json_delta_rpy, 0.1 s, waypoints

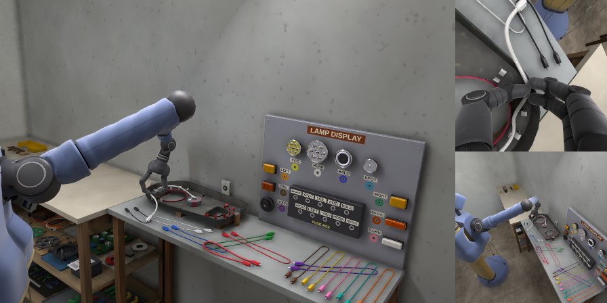R 625 -604 60, -18 36 -92, 11 93 34, 0, tips 0 -17 160, 15 4 161, -15 6 160. Base. Camera -1272 -596 832, 94 -19 -28, -19 -98 4

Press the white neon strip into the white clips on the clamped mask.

{"arm": {"position": {"x": -0.7, "y": 0.7, "z": -1.4}, "rotation": {"roll": 0.1, "pitch": 0.2, "yaw": 0.3}, "thumb": {"thumb_x": 0.0, "thumb_y": 5.0, "thumb_z": -2.6}, "index": {"index_x": 0.0, "index_y": -3.3, "index_z": -1.5}, "middle": {"middle_x": 0.0, "middle_y": -2.1, "middle_z": -1.2}}, "base": {"forward": -0.1, "left": 0.0, "turn_left": 0.0}}
